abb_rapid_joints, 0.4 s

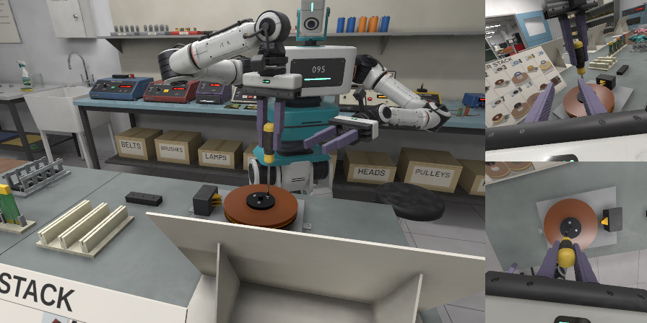R joints 102 53 -81 102 101 -106 -83, 446 -269 227, 1 0 -100, -72 -69 -1, 29. L joints 58 31 -74 116 -143 22 22, 450 -141 210, 35 -92 -16, -94 -34 -10, 52. Torso joints 386. Base. Camera 1047 -474 463, -89 20 -41, 22 97 -1
T_ROB_R: MoveAbsJ [101.8,53.3,-80.8,101.6,100.5,-106.2,-83.3], vmax, fine, tool0;
T_ROB_R: g_MoveTo 28.5;
T_ROB_L: MoveAbsJ [57.5,31.0,-73.9,116.3,-143.2,21.6,21.9], vmax, fine, tool0;
T_ROB_L: g_MoveTo 51.9;
Set_torso [386.5];
Set_base [0.0,0.0,0.0];

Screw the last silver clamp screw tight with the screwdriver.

T_ROB_R: MoveAbsJ [103.9,52.9,-83.9,101.2,101.2,-104.8,-28.1], vmax, fine, tool0;
T_ROB_R: g_MoveTo 19.1;
T_ROB_L: MoveAbsJ [57.7,31.0,-73.9,116.3,-143.1,21.7,21.9], vmax, fine, tool0;
Set_torso [385.6];
